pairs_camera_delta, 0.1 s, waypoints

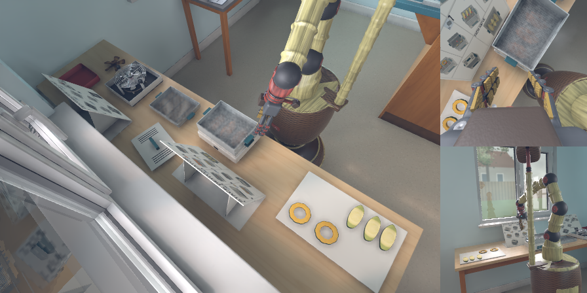R 161 -95 970, -15 43 89, 13 -88 45, 73. Base. Camera 1780, -11 -50 -86

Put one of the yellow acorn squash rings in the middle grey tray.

position x=+46 y=+86 z=-53 rotation rx=-4.9 ry=-8.8 rz=-19.9 grip=+22 | base forward=+0 left=-1 turn_left=+0.0
